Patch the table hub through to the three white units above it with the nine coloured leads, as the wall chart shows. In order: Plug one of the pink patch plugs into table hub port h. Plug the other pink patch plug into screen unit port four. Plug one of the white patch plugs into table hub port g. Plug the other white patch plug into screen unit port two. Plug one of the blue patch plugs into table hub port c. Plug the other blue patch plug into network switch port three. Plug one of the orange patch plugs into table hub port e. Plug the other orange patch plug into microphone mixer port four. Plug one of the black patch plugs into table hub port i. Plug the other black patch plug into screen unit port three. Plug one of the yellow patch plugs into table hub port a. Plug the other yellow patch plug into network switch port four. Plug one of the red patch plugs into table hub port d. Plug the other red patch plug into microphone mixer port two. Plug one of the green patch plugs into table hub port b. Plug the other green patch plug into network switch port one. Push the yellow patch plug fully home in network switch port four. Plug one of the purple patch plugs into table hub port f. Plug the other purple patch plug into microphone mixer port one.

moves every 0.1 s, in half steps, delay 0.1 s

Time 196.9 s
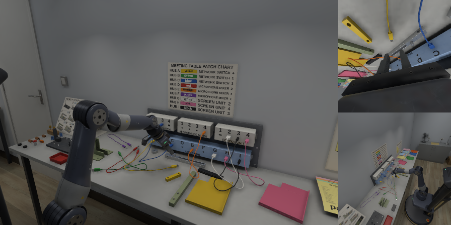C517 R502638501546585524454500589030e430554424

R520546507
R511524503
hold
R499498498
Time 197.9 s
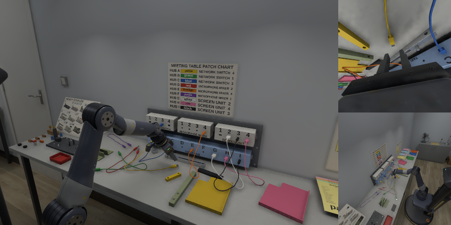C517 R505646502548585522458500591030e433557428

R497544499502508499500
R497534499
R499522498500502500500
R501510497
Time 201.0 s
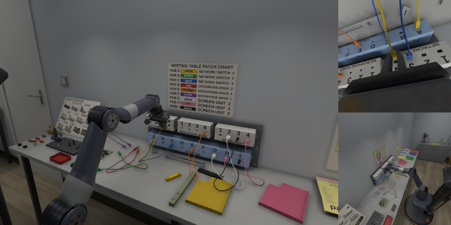C517 R491612538525585547412500547015e434562437

hold
R509492499498502504500
R518488503496502505500
R517494506
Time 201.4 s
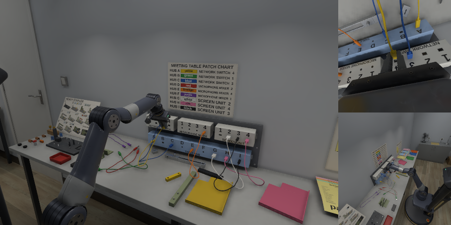C517 R492611539524586545412499548015e436564439

R510500505
R506502506
R503502505
R503500505
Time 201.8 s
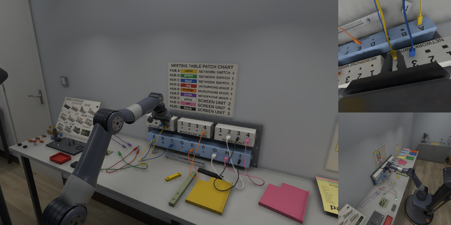C517 R494612540524586545412499548015e437566441

R504496507
R506498510
R509498515
R511498519
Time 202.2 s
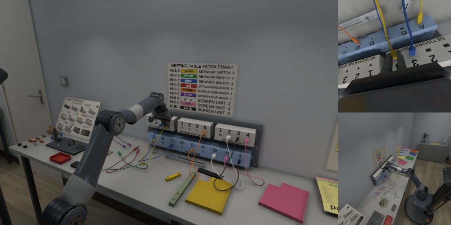C517 R495612542523586545412499548015e438568443

R513498522
R512498521
hold
hold
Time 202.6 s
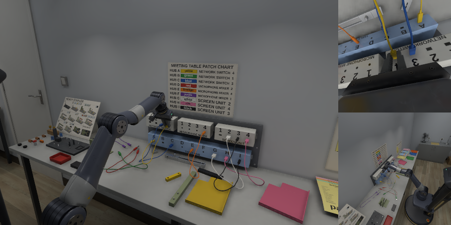C517 R496612543522587543412499548015e440572446

R504498507
R501498497
R500498496
hold
hold
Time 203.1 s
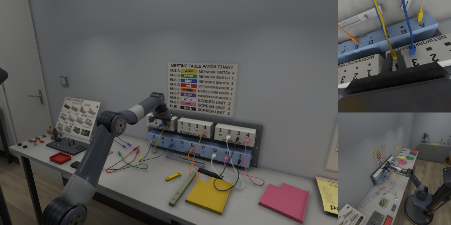C517 R496612543524586545412499548015e439569444

R500496500
R500496500500500500515
hold
hold
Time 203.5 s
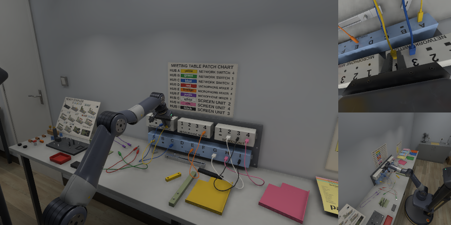C517 R496612543523586545412499548015e439569445

hold
hold
R502498499
hold
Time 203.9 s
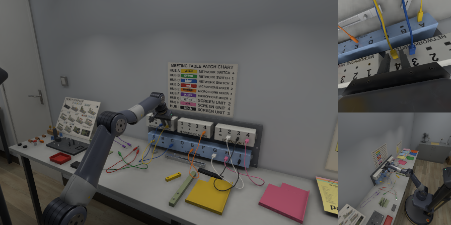C517 R496612544524586545412499548030e439570445

hold
R497494495
R491478485
R483462468
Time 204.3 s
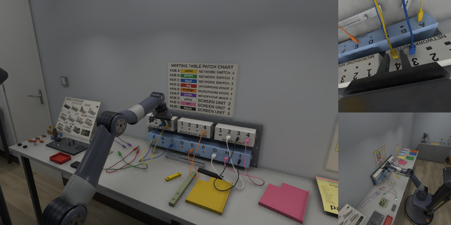C517 R496611543524586545412499548030e439569444

R471470448
R456484431500498500500
R435500427500492500500
R416514438500486500500
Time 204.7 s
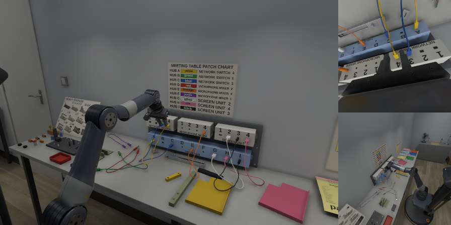C517 R488606531523586546411499546030e433559434

R404526476500478500500
R402536515500472500500
R412546536500472500500
R430552539502476499500
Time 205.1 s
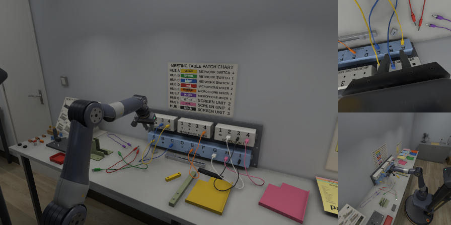C517 R467612529515586549405500530030e423552424

R444558536502480499500
R454562532500484500500
R460566531500486500500
R465566531503486501500
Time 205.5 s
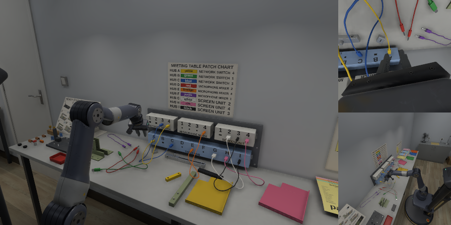C517 R455626537509585551401500517030e422554429

R466566530503486501500
R468564528500488500500
R472554524500490500500
R480538517502492499500
